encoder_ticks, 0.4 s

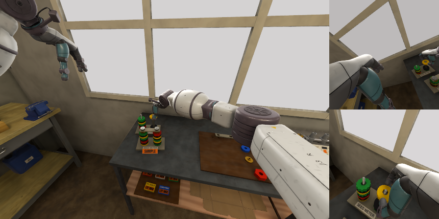R joints 99 9 -93 58 73 -43 49, 914 172 143, -8 31 -95, 97 23 0, 29, tips 24 24 135, 25 92 137, 9 56 79. L joints 93 63 -36 102 66 -104 34, 669 460 531, 0 0 -100, -99 -17 0, 119, tips 22 14 152, 30 -130 154, 6 -130 154. Torso joints 524. Base. Camera 172 8 661, 85 9 -52, 10 -99 0
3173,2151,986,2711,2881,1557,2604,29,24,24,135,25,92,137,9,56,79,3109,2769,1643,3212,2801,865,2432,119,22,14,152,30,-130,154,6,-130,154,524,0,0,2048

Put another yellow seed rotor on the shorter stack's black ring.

3147,2143,980,2689,2870,1582,2598,14,24,34,133,26,83,135,9,56,79,3109,2768,1643,3212,2801,865,2432,119,22,14,152,30,-130,154,6,-130,154,524,0,0,2048
